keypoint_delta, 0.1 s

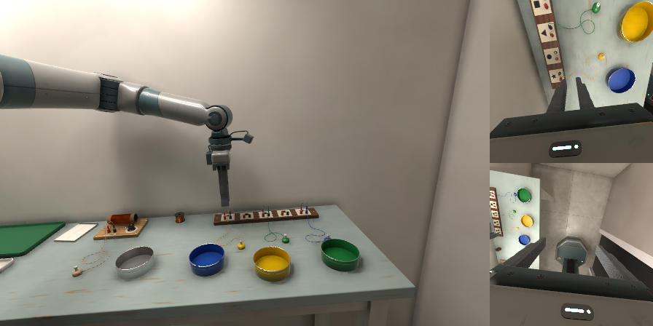R 91 -99 130, 0 100 0, 4 0 -100, 128. L -80 302 666, -1 100 -1, 4 -1 -100, 24. Camera 405, -2 27 96, 100 6 0

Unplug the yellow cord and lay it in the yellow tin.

R500500499500500501500500501 L498511522502499502502499502
